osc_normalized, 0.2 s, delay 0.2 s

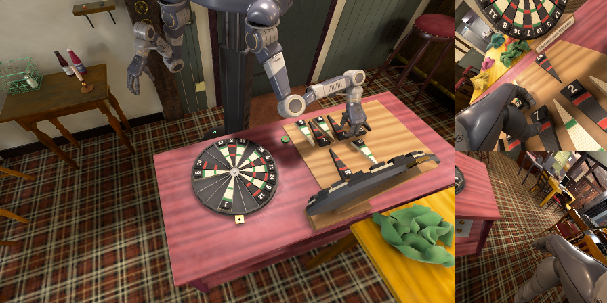R 335 -266 184, 0 0 -100, 100 0 0, 96, tips 15 -12 123, 21 106 124, 4 106 125, -13 107 122, -28 104 102. L 35 662 60, 0 0 -100, -70 -71 0, 36, tips 15 -21 125, 23 -72 125, 6 -72 125, -10 -40 66, -21 -40 59. Base. Camera 904 545 887, -49 -31 -82, -50 87 -3

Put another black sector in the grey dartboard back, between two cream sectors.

[0.000, 0.000, 0.000, 0.000, 0.000, 0.000, -1.00, 0.000, 0.000, 0.000, 0.000, 0.000, 0.000, 0.000, 0.000, 0.000, 0.000, 0.000, 0.000, 0.000, 0.000, 0.000, -0.001, 0.003, -0.042, 0.000, 0.000, 0.000, 0.25, 0.000, 0.000, 0.000, 0.000, 0.000, 0.000, 0.000, 0.000, 0.000, 0.000, 0.000, 0.000, 0.000, 0.000, 0.000, 0.000, 0.000, 0.000]
